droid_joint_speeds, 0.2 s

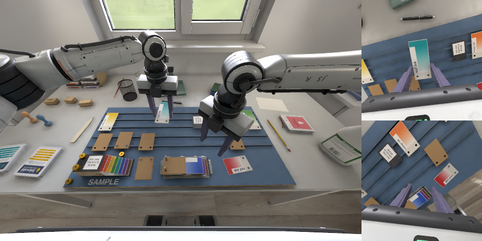R joints 102 36 -97 120 -81 85 -49, 361 -108 88, 0 1 -100, -74 -68 0, 66. L joints 94 21 -89 82 93 -92 57, 508 76 88, 1 0 -100, -8 -100 0, 57. Torso joints 240. Base. Head 0 49. Camera 148 0 457, 66 0 -75, 0 -100 0

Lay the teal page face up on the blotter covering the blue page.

[-0.08, 0.84, 0.04, -0.11, -0.09, 0.21, -2.53, 0.48, -0.03, 0.08, 0.08, 0.72, -0.01, -0.03, -0.68, 0.58, -0.004, 0.000, 0.000, 0.00, 0.00, 0.00]
